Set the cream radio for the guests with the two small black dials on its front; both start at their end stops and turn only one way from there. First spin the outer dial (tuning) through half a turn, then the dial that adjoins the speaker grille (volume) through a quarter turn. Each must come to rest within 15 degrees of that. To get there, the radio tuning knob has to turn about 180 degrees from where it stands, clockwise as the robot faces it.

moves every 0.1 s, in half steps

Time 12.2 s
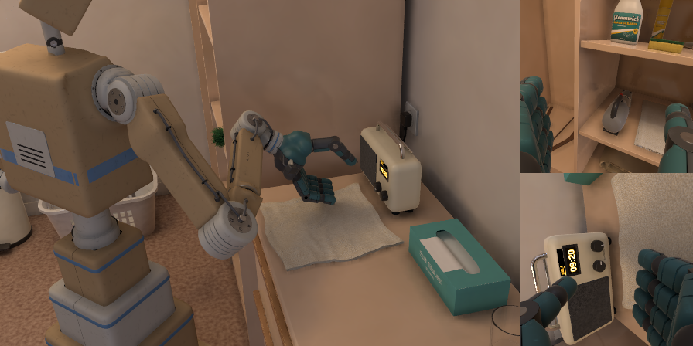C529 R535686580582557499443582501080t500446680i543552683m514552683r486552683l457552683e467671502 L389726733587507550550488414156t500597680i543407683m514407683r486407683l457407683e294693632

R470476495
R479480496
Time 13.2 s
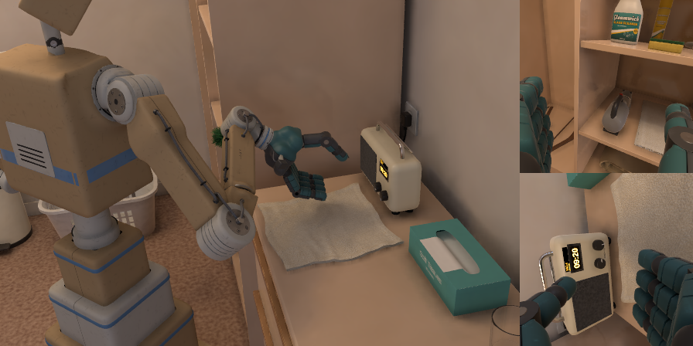C529 R529682579582557498443582501081t500445680i543552683m514552683r486552683l457552683e466672502 L389726733587507550550488414156t500597680i543407683m514407683r486407683l457407683e294693632

hold
hold
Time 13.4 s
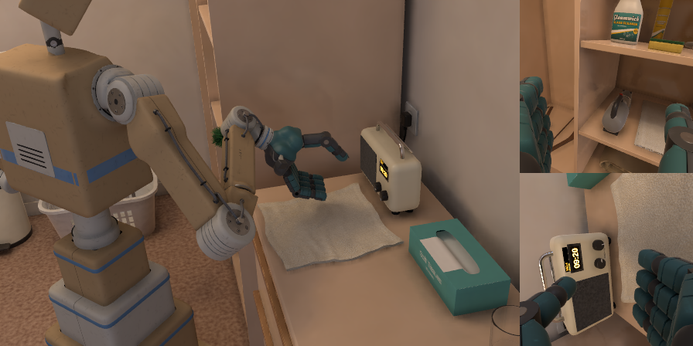C529 R529682579582557498443582501081t500445680i543552683m514552683r486552683l457552683e466672502 L389726733587507550550488414156t500597680i543407683m514407683r486407683l457407683e294693632

done
